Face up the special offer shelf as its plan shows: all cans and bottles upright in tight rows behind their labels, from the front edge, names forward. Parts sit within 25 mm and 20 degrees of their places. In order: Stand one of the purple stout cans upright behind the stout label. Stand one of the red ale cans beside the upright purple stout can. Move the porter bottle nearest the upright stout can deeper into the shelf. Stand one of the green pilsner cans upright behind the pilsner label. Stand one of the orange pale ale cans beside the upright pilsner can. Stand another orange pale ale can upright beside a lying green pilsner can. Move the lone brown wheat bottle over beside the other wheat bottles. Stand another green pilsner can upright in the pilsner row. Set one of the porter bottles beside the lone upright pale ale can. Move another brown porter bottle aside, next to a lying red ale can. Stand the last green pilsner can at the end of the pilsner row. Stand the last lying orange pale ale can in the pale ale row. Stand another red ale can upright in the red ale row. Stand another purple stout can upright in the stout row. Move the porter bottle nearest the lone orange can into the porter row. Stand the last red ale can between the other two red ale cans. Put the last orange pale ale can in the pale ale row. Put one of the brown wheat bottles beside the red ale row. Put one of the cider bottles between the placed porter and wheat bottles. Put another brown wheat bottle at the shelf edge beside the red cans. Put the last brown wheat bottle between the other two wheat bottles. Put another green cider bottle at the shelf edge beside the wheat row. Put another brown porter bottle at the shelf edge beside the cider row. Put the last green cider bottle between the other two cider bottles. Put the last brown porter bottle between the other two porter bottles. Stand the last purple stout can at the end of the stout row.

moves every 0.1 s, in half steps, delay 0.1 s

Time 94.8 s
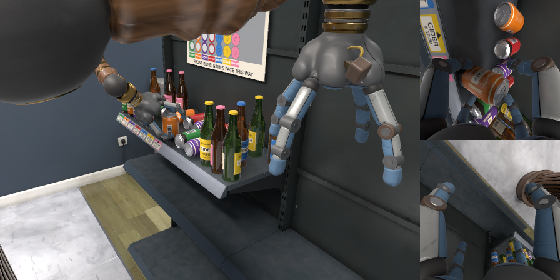C522 R547550367500600500444500583195t500390679i609500679m500609679r391500679e469499300 L462605555560568542499448585108t500564678i563500679m500437678r437499679e352526598

L497484501468500544500e503530492
L499484502470502545500e532500494
L501486503470502545500
L501486503471500541500
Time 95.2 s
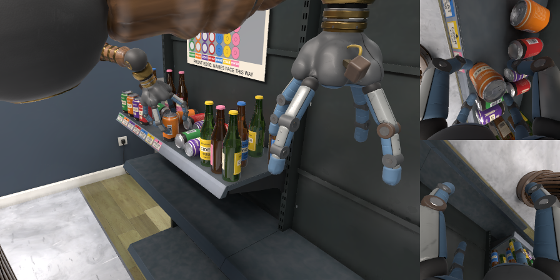C522 R547550367500600500444500583195t500390679i609500679m500609679r391500679e469499300 L461602554533592523514471595108t500564678i563500679m500437678r437499679e353530598

L499488502475498536500
L497492501481500530500
L497494501486500521500
L497494501491500514500
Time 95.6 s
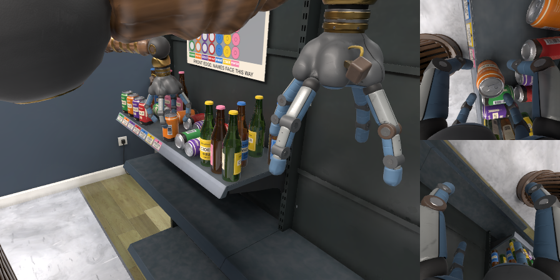C522 R547550367500600500444500583195t500390679i609500679m500609679r391500679e469499300 L461600554507600504518495598108t500564678i563500679m500437678r437499679e362525597

hold
L497500501499500502500
hold
hold
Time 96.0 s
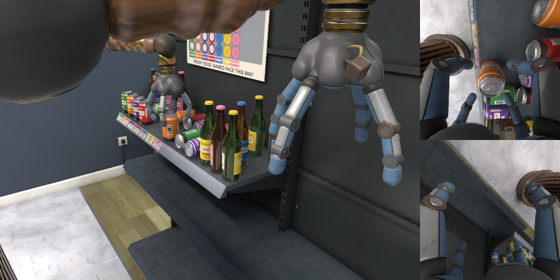C522 R547550367500600500444500583195t500390679i609500679m500609679r391500679e469499300 L461599553500600500519500598108t500564678i563500679m500437678r437499679e365524596

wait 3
L496500501
hold
hold
L497478501
L497450503500498500500t500498500i497500500m500502500r502501500
